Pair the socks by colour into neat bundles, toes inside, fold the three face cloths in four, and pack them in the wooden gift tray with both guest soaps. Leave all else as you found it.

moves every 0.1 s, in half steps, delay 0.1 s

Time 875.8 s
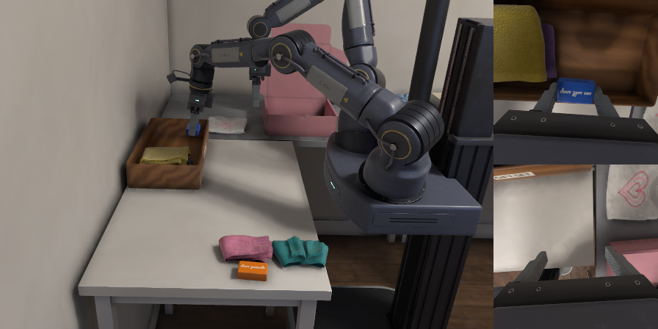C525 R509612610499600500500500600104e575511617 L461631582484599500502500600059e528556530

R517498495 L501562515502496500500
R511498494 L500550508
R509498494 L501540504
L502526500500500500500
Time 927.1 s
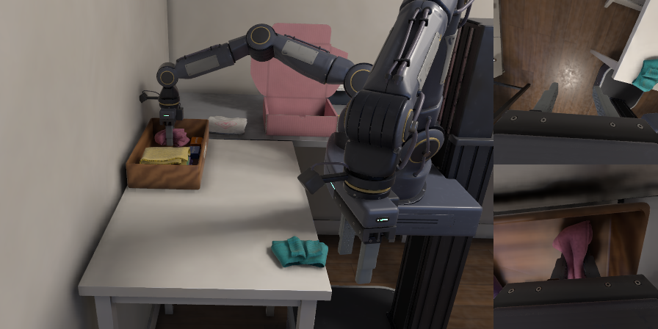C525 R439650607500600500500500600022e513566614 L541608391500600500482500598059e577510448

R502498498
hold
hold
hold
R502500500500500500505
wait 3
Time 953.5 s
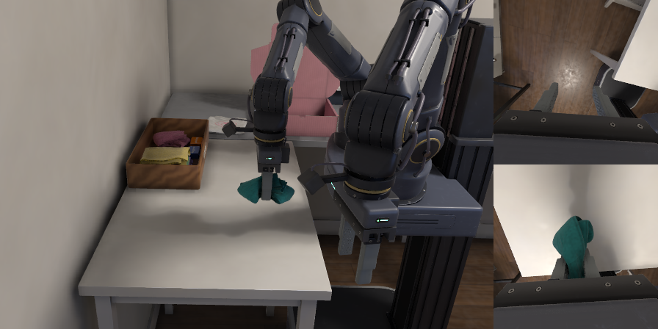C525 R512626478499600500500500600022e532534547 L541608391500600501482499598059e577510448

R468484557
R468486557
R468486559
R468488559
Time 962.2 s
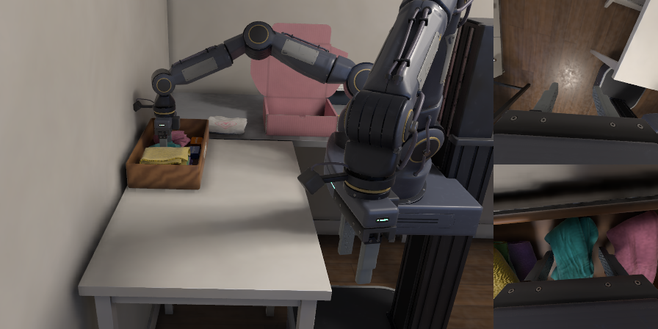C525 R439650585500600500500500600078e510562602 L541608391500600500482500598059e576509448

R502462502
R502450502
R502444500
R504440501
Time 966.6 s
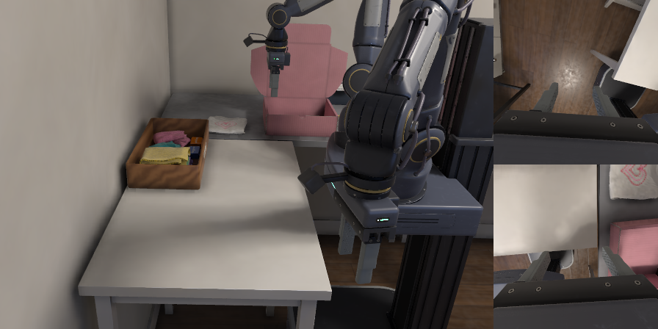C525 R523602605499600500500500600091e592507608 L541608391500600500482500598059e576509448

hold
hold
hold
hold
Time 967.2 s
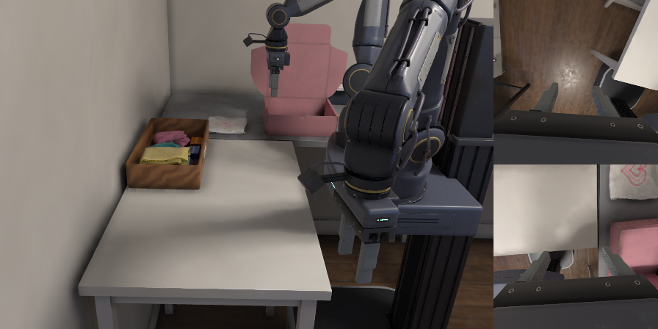C525 R523602605500600500500500600091e592507609 L541608391500600500482500598059e576509448

done
